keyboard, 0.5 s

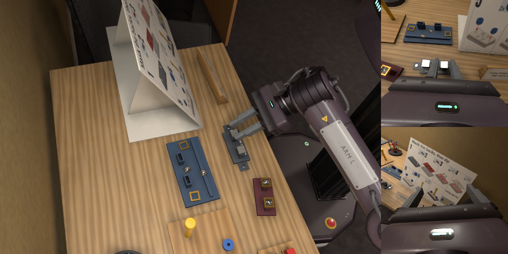R 89 438 792, -76 41 -51, -64 -36 67, 110. L 165 701 431, -74 64 -21, -27 0 96, 27. Base. Camera 1607, 6 85 53, 100 -7 0

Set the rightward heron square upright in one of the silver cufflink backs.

L> a2 r13 s2 x1
